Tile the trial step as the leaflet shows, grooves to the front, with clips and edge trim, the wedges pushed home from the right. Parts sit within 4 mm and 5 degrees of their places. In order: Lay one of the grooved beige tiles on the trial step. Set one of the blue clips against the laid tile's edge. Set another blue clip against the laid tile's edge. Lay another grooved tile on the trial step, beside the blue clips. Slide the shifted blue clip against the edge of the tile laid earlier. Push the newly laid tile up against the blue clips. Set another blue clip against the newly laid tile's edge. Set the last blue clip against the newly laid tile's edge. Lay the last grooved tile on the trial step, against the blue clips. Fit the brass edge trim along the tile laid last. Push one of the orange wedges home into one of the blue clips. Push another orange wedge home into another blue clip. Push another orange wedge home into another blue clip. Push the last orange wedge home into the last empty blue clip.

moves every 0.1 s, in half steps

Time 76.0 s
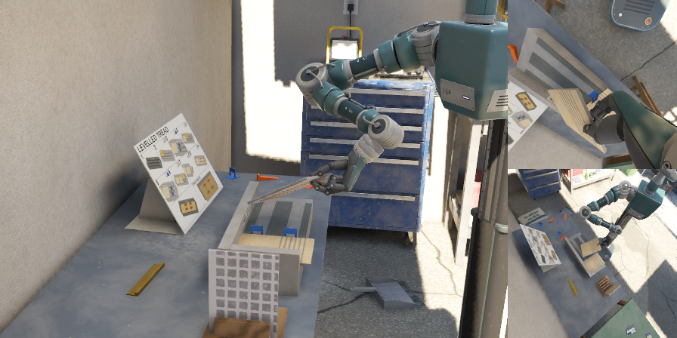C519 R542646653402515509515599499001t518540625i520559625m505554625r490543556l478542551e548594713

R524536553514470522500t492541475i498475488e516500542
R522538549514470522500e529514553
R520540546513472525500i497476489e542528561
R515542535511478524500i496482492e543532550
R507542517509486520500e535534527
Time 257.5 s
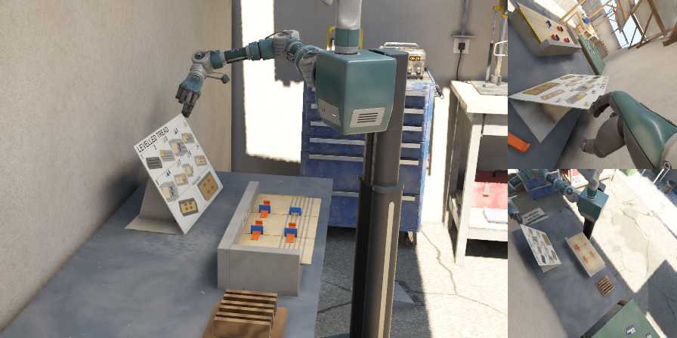C519 R443642812464590476505476403047t515516625i523578626m507579625r490541566l479539559e534585842

R500610500
R501612497
R501612497
R501610497
R501608497500502500500
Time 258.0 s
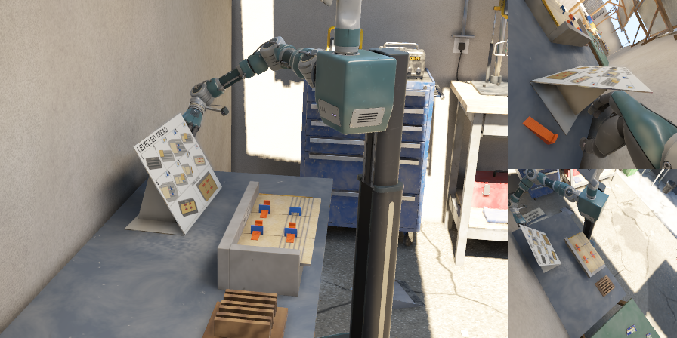C519 R442672812464590476505476403047t515516625i523578626m507578625r490541566l479539559e524592839

R502600499
R504578498
R504552498
R504526498
hold
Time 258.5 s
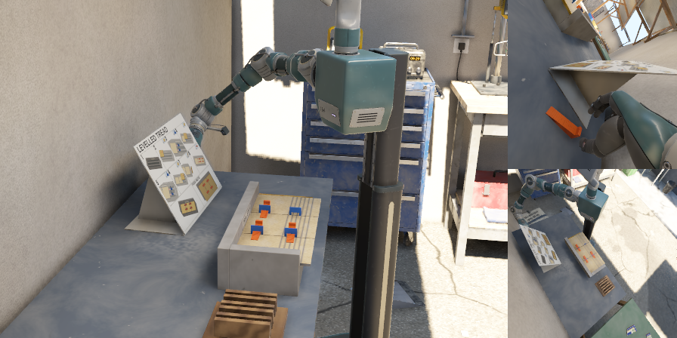C519 R442691812464590476504476403047t515516625i523578626m507578625r490541566l479539559e517600835

hold
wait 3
R501496497
hold
R504496498
hold
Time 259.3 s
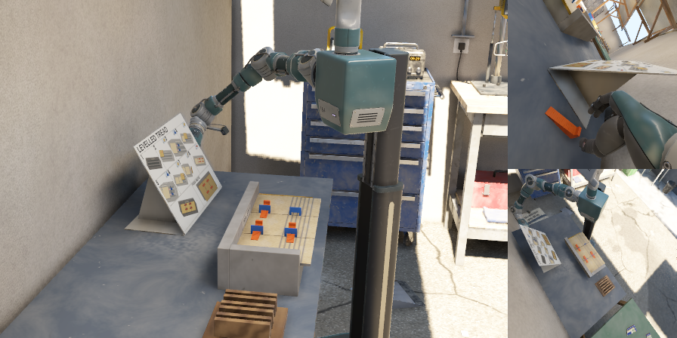C519 R442691812464590476504476403047t515516625i523578626m507578625r490541566l479539559e517600835

hold
R502514499501500502500t500504500i500497500m500497500
R501532497t500506500i500495500m500495500
R503538496t500506500i500495500m500495500e475522484
R504534498t500505500i500494500m500495500
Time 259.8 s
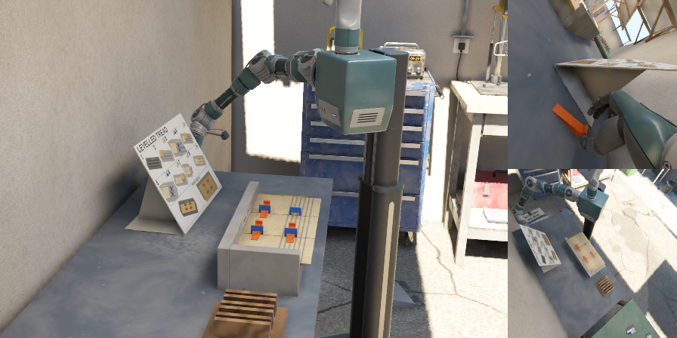C519 R442697812464590476504476403038t515521625i523573626m507574625r490541566l479539559e514603834

R502522499503500501500t500505500i500494500m500495500
R504516498t499505500i500494500m500495500
Rt499505500i500494500m500495500
Rt500505500i500494500m500495500
Rt501505500i500494500m500495500
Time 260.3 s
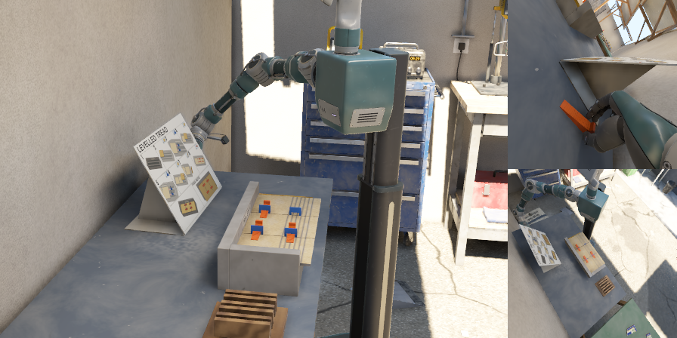C519 R442700812463590477505477403022t514528625i523564626m507566625r490541566l479539559e512605832

Rt501505500i500494500m500495500
Rt500501500i500499500m500495500
Rt500502499i500497499m500499500
Rt501511497i499494498m499497498r500500499l500500499
Rt502519494i499490497m499493497r500500497l500500497
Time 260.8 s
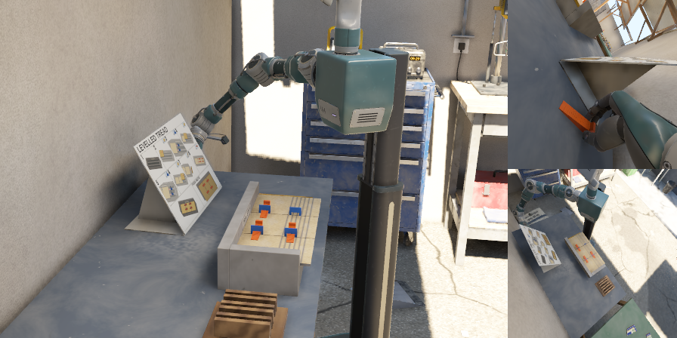C519 R442700812463590477505477403017t514530625i524561626m507562626r490541566l479539559e512605832

Rt503524492i498488496m499490496
R504498498i498488496r500500497l501500497
Rr500500497
Rm500491496r500500497l501501498
Rr500500497l500500498
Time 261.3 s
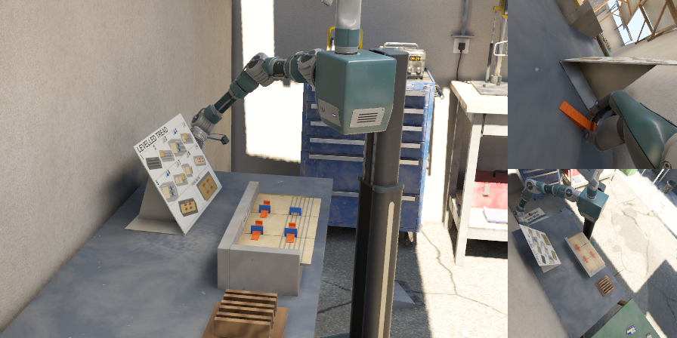C519 R442700812463590477505477403015t514531624i524560626m506562625r490541561l479540555e512605832

hold
R504500498r500501497l500500498
hold
hold
R504478498r500501498l500501499
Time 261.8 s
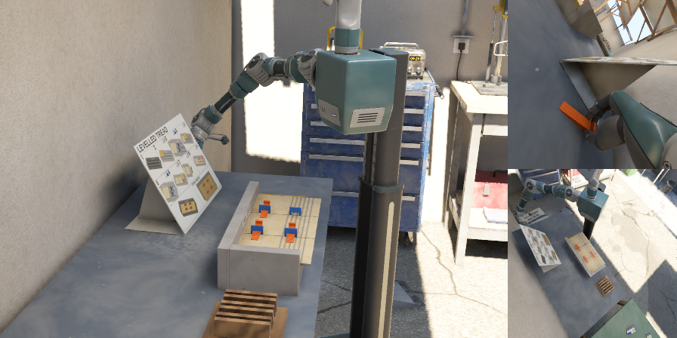C519 R442700812463590477505477403014t514531624i524560626m507562625r490541558l479540552e512605832

R504454498
R502424499
R504402498
R504390498
R504386498
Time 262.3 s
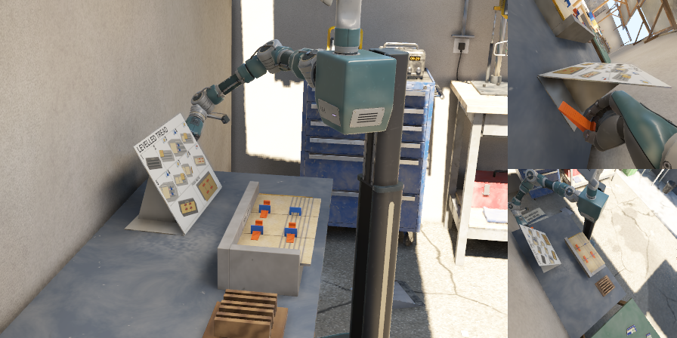C519 R442677812463590478504478403014t514531624i524560626m507562625r490542556l478541552e522594838

R504386498
R504386498
R503386496
R504388495499502498500
R504396491499512498500
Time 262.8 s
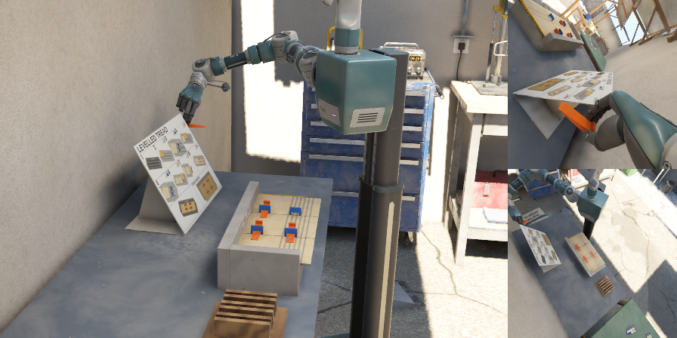C519 R443646811463590478502477403014t514531624i524560626m507562625r490542556l478541552e533586842

R506408485500522500500e548484508
R508430482500530500500
R509454479497536499500
R508468477499538498500
R506474478500538500500
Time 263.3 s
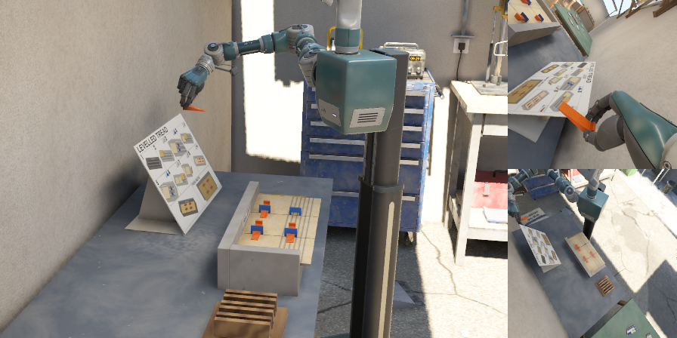C519 R444632807458590490472477407014t514531624i524560626m507562625r490542556l478541552e546579843

R506478478500540500500
R507480480499540498500
R506482478499540498500
R506484478500540500500
R506486478500538500500
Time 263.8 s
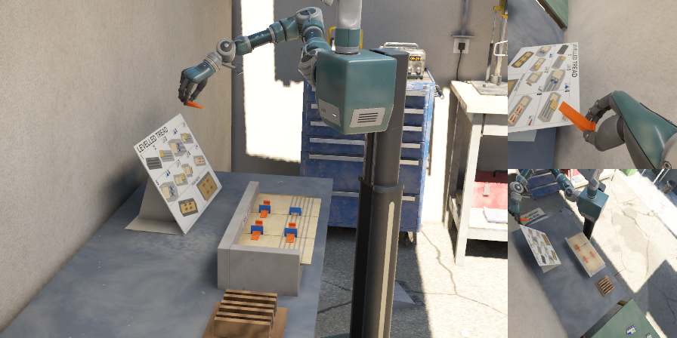C519 R445627803458591505440477423014t514531624i524560626m507562625r490542556l478541552e553565840

R505484479500536500500
R505488484500528500500
R502492487500518500500
R501496493500510500500t505522492i498488496r499501499l500501499
hold
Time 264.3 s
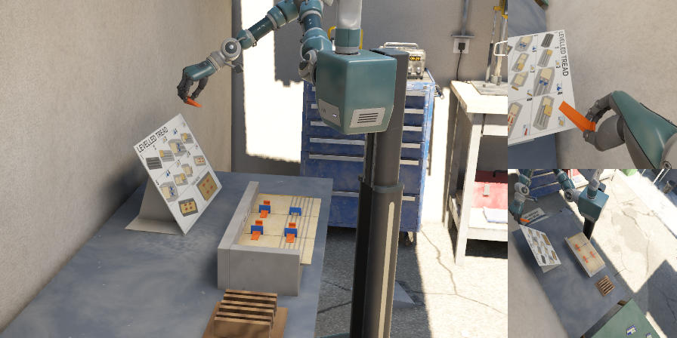C519 R446624800460591513427477436014t515531624i524560626m507562625r490543556l478542551e550544830

hold
hold
hold
B499504498
B497510495
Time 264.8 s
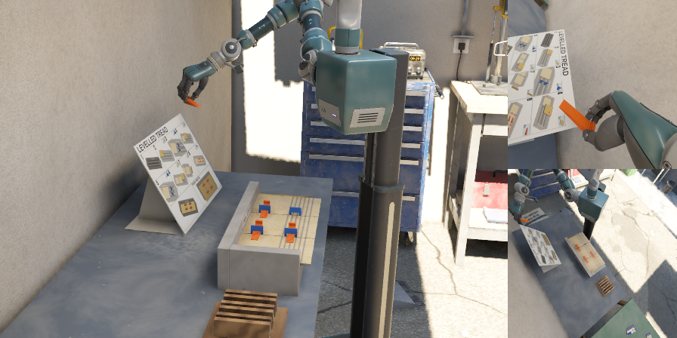C519 R446625800460591513427477436014t516531624i524561626m507561625r490543556l478542551e550543829

Rt502522492i498487495 B496518492
B495526489
B493533485
B492539482
B491544479
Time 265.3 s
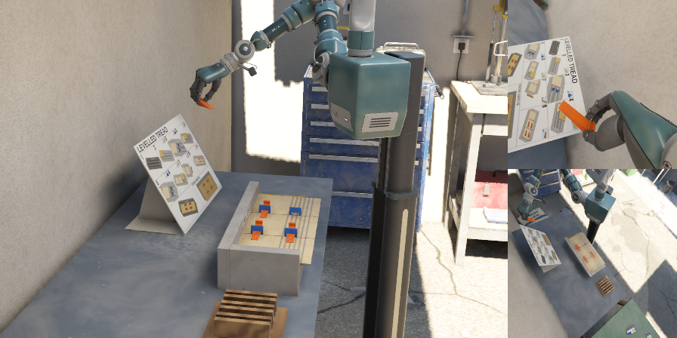C519 R459624792461591515423477440014t515531624i524560626m507561625r490543556l478542551e562543817

B490550477
B489555475
B489559473
B488563470
B488566469
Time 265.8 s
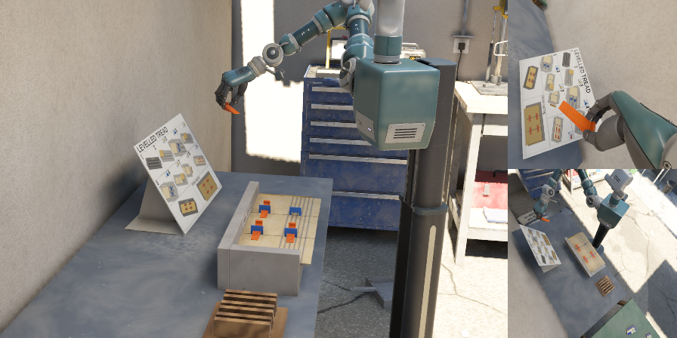C519 R480624778462591518418477447014t515531624i524560626m507561625r490543556l478542551e587543792

B487568468
B487570468
B486571467
B487571467
B487570467
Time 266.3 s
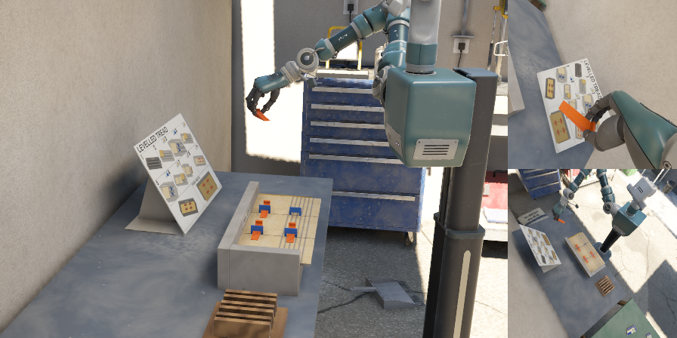C519 R508624753465591523412476459014t515531624i524560626m507561625r490543556l478542551e613543757

B487568468
B487566469
B488563471
B488560473
B489555475
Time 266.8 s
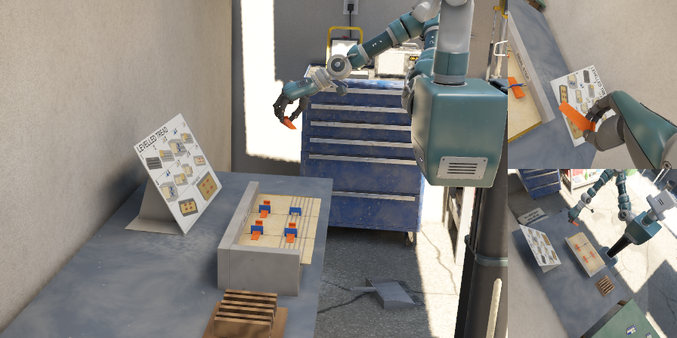C519 R527624732467591527408476468014t515531624i524560626m507561625r490543556l478542551e634544721

B490550477
B491544479
B492538482
B494532485
B495526488
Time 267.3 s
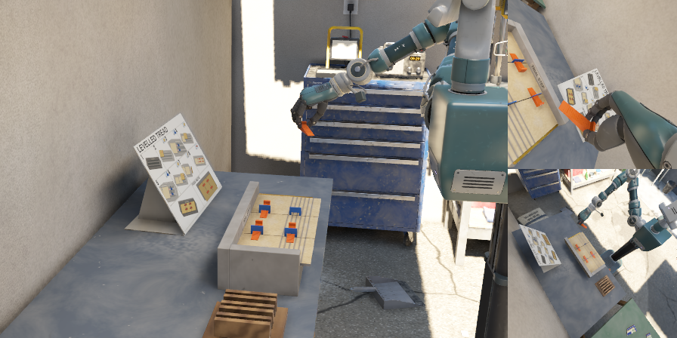C519 R540624715470591529406476475014t515531624i524560626m507561625r490543556l478542551e645544697

B496518491
B497511495
hold
hold
R498504496500502500500 B500500500
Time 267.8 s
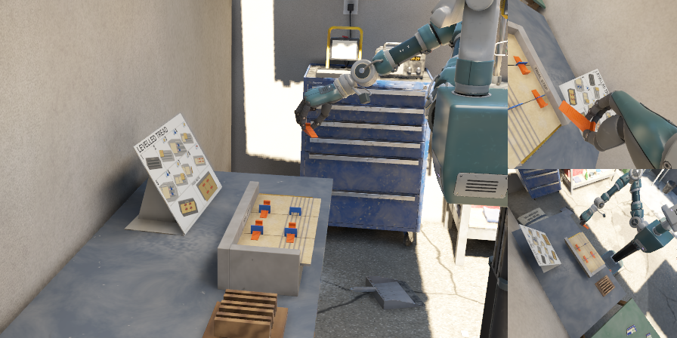C519 R541625713470591530406476477014t515531624i524560626m507561625r490543556l478542551e647544691

R498522492500508500500
R497542486500516500500
R494566481500526500500e396458497
R492584481500534500500e374474507
R493596483500538500500e369506519
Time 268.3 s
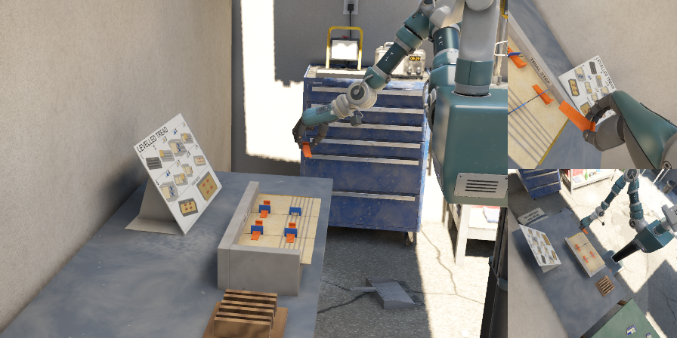C519 R540641709477591535403476498014t515531624i524560626m507561625r490543556l478542551e626535690

R494598485500538500500e380538531
R496598484500538500500e397564540
R497598481500536500500e414586547
R499600482500532500500e435604549
R500598487500526500500e456614544
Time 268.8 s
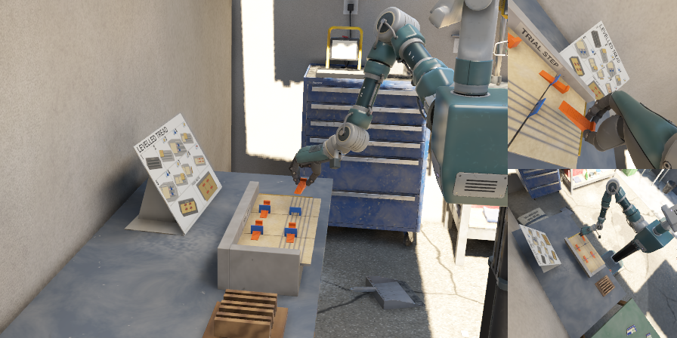C519 R539668706490591540407477530014t515531624i524560626m507561625r490543556l478542551e599553700

R502580492501516502500e478594535
R504554495501506502500e491566521
R503528496
R501508497500500500500
hold
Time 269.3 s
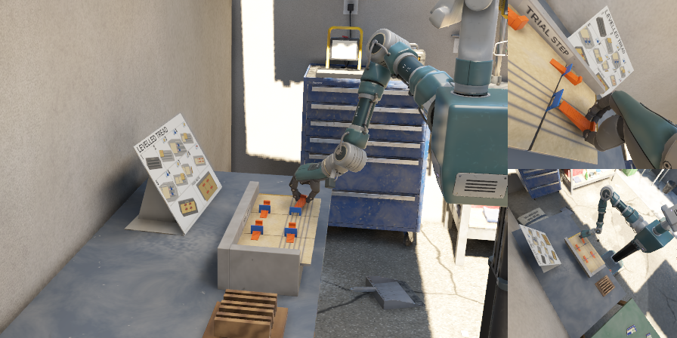C519 R540678705491591541409476535014t515531624i524560626m507561625r490543556l478542551e596568705

hold
hold
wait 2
R498500496
hold
hold
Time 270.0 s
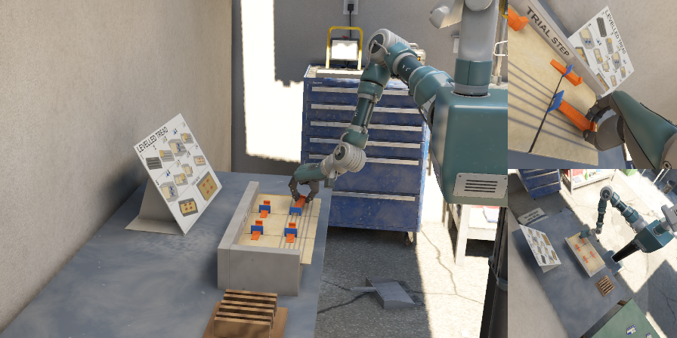C519 R539679705491591540409476534014t515531624i524560626m507561625r490543556l478542551e596568705

hold
R502500492
R502504487500498500500
R501506486
R501502486
R504500486
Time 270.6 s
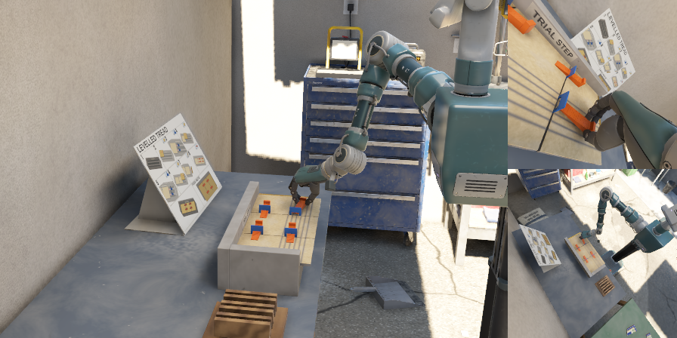C519 R539680703491591540409476534014t515531624i524560626m507561625r490543556l478542551e595570705

R506500485
R505500488
R501498490
hold
hold
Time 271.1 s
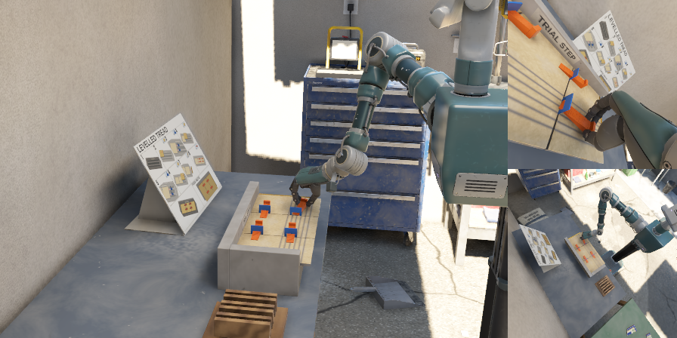C519 R539680701491591540409476534014t515531624i524560626m507561625r490543556l478542551e594570705

R501500497
hold
hold
R492498493501490502500e497496499
R484498488501478502500e499496498
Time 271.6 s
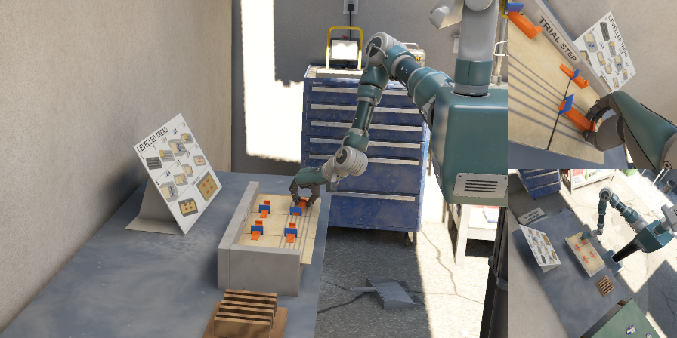C519 R539680700490591540408476531014t515531624i524560626m507561625r490543556l478542551e594570705

R483498482501474502500e502496499
R487498475501476502500e503500501
R491500475500484500500e501502502
R495500478500490500500e498504501
R497500481e496502500
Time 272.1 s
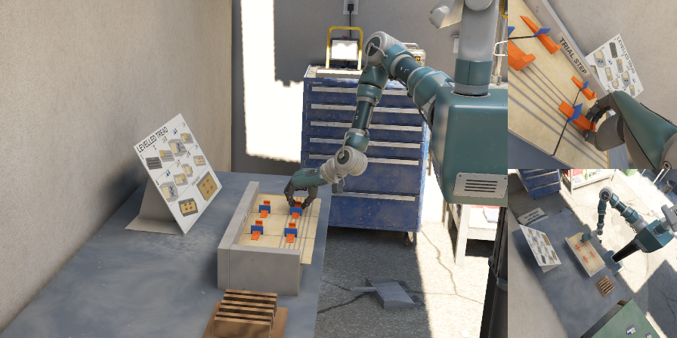C519 R535680695482591538404475514014t515531624i524560626m507562625r490543556l478542551e593570705

R499500485e496504500
Re498500501
hold
hold
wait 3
Rt503521493
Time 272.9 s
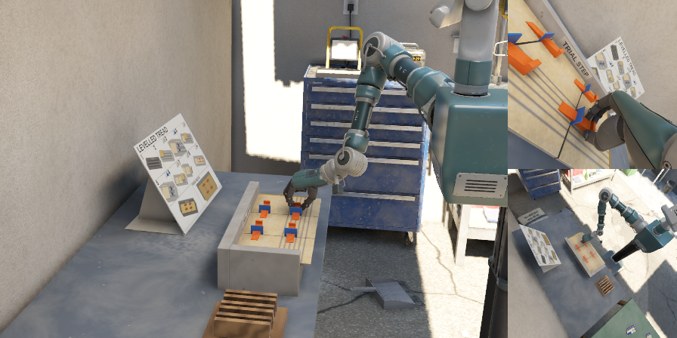C519 R534680693482591538404475513014t514531624i524560626m507562625r490543556l478542551e592570705

R500498496500502500500t501510497i499494498m500496498
R499498494t500499500i500501500m500500501
R501498493m500501500
R502496495t500499500i500502500m500502500
R501488497t501499500i500502500m500502499
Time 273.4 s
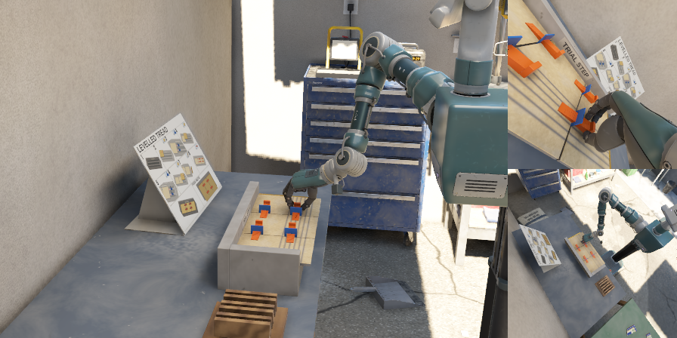C519 R534680693482591538404476514019t514529625i524562626m507564625r490543556l478542551e591570704

R502482499t501497500i500503500m500503500
Rt501493500i500509500m500508500r500499502l500499501
R502496499m500506500r500498506l501498505
Rr500499505l500498504
Rt500499500m499501500r500499503l501499506
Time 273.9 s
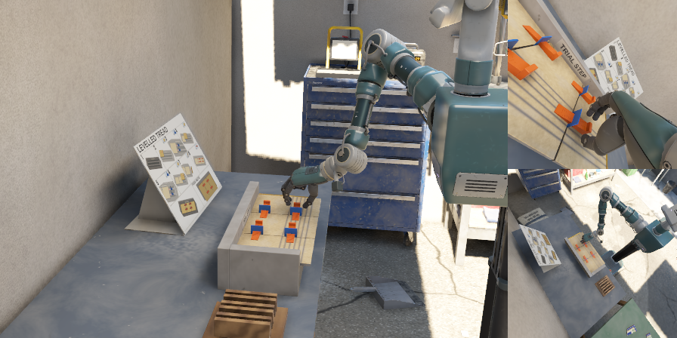C519 R534677693482591538404476514034t515522625i524571626m507571625r490541561l478540555e593568704

R501494497t500499500i500501500m499501500r500498504
R501476497t500494500i500506500m500507500l501499504e507478496
R504454498t500489500i500511500m500511500l500500502e515456490
R514430504r500500502l500500501e531430481
R525416512r500501501e544410472
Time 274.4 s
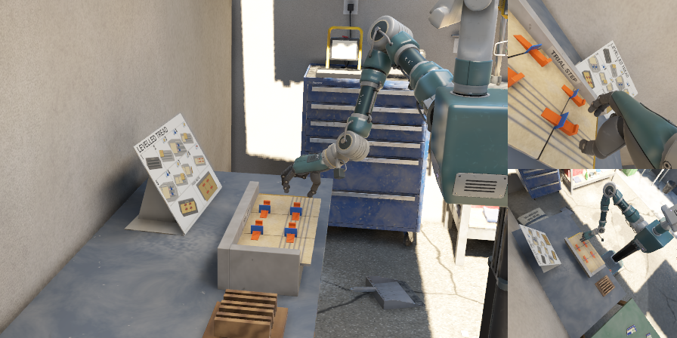C519 R536666694482591538404475514054t515512625i524582626m506582625r490539565l478539559e596559702

R539416522r500501501e557406467
R554424532500502500500e568412461
R558430537e573422458
R555436534e570434457
R543452525e559454466
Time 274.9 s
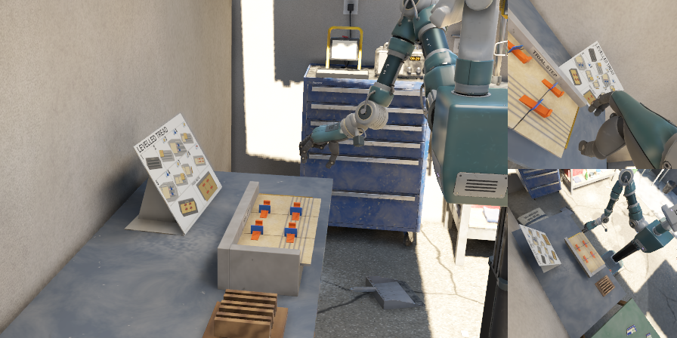C519 R549647702482591538404475515056t515511625i524582626m506582625r490540566l478539559e614536691

R529468516e550476480
R515484506
R504494500
hold
hold
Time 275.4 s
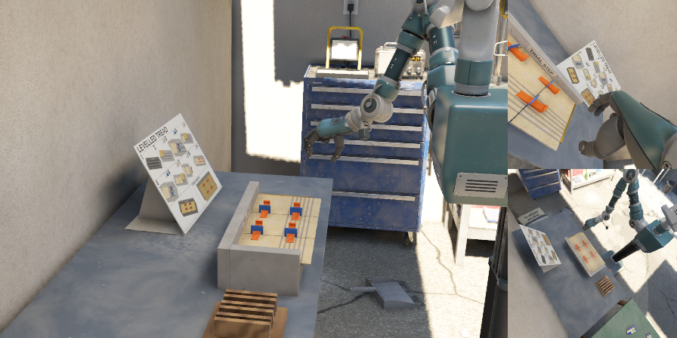C519 R552644704483591538404475515056t515511625i524582626m506582625r490540566l478539559e620533688

hold
hold
hold
hold
hold
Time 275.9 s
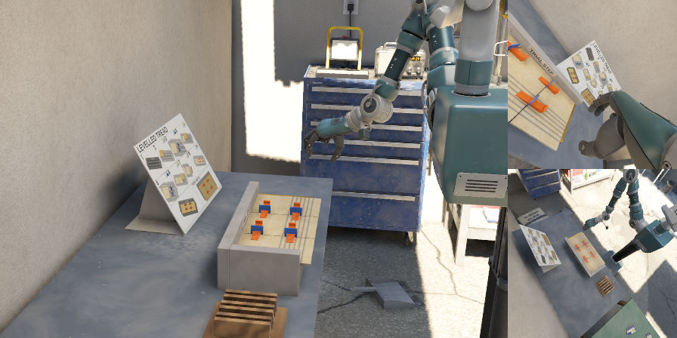C519 R552644704483591538404475515056t515511625i524582626m506582625r490540566l478539559e620533688

hold
hold
hold
hold
hold
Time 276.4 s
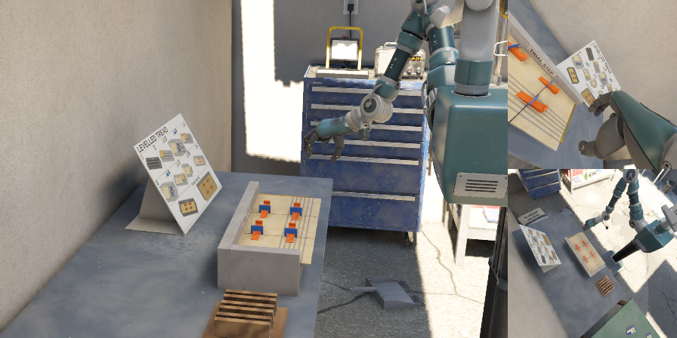C519 R552644704483591538404475515056t515511625i524582626m506582625r490540566l478539559e620533688

done
